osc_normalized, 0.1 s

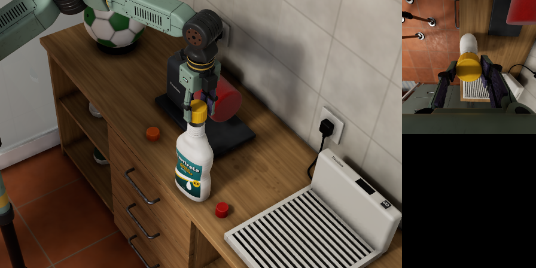R 336 -588 304, 0 0 -100, 74 -67 0, 48. Camera -840 -735 1439, 69 8 -72, 16 -99 5

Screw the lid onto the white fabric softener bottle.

[0.000, 0.000, -0.034, 0.000, 0.000, 0.000, 0.36]
